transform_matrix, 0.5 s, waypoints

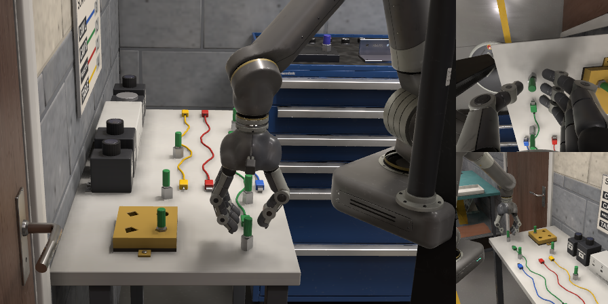R 147 414 921, 0 0 -100, 75 67 0, 33, tips 0 -29 176, 30 28 178, 0 27 178, -30 28 178. Base. Camera -770 1349 1553, 67 -64 -36, -68 -73 3
matrix: -0.666 0.746 -0.001 0.147 0.746 0.666 -0.004 0.414 -0.002 -0.003 -1.000 0.921; gripper: 0.033; thumb: 0.000 -0.029 0.176; index: 0.030 0.028 0.178; middle: 0.000 0.027 0.178; ring: -0.030 0.028 0.178
base: 0.000 0.000 0.000

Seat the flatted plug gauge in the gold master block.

matrix: -0.666 0.746 0.000 0.146 0.746 0.666 0.000 0.414 0.000 0.000 -1.000 0.913; thumb: 0.000 -0.030 0.176; ring: -0.030 0.027 0.178
